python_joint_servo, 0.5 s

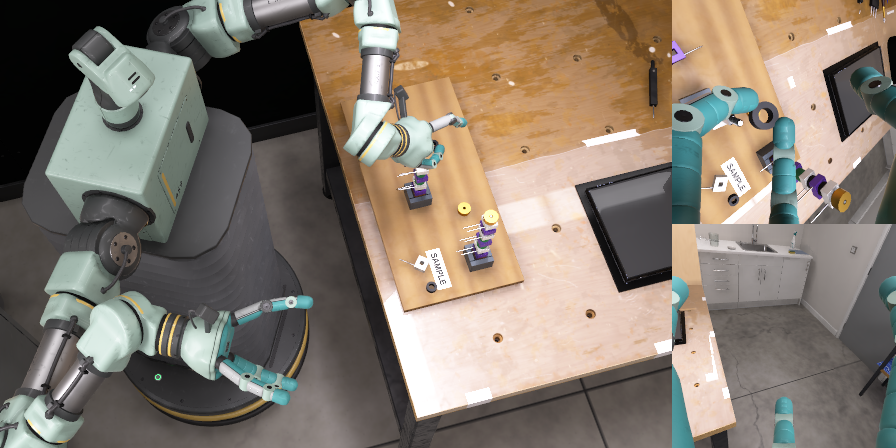R joints 32 95 17 141 -138 75 -31, 420 -373 562, 100 3 -7, 0 -94 -35, 142, tips 0 -82 147, 71 41 147, -71 41 147. L joints 113 22 -114 111 114 -121 -10, 546 184 254, 47 49 -73, 55 48 68, 51, tips 0 62 147, 26 -16 147, -7 -4 146. Torso joints 430. Camera 583 -677 1749, -12 40 -91, 97 23 -2
right.servo_j([0.563, 1.662, 0.302, 2.463, -2.416, 1.317, -0.540])
right.gripper.move(0.142)
right.move_thumb(0.000, -0.082, 0.147)
right.move_index(0.071, 0.041, 0.147)
right.move_middle(-0.071, 0.041, 0.147)
left.servo_j([1.971, 0.382, -1.984, 1.944, 1.995, -2.110, -0.173])
left.gripper.move(0.051)
left.move_thumb(0.000, 0.062, 0.147)
left.move_index(0.026, -0.016, 0.147)
left.move_middle(-0.007, -0.004, 0.146)
torso.move(0.430)

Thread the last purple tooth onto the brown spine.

right.servo_j([0.560, 1.665, 0.304, 2.464, -2.415, 1.314, -0.535])
left.servo_j([1.992, 0.288, -2.034, 1.963, 2.068, -2.185, -0.281])
left.move_thumb(0.000, 0.062, 0.146)
left.move_index(0.026, -0.015, 0.147)
